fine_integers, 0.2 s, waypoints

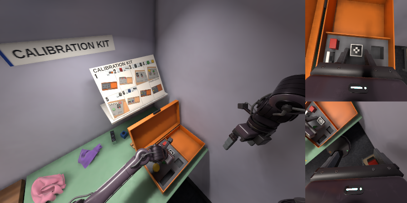R 303 -413 323, 0 0 -100, 0 -100 0, 110. L 423 -172 50, 30 -50 -82, -86 -52 0, 48. Base. Head -9 39. Camera 138 -16 740, 77 -11 -63, -15 -99 0
30252,-41296,32308,-31392,1,50,11000,42327,-17188,4961,23848,-13448,7607,4790,0,0,0,-1495,6796

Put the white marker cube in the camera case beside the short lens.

30253,-41290,32318,-31400,4,32,11000,42255,-17054,5875,23840,-13448,7609,5090,-14,-5,-1,-1500,6798
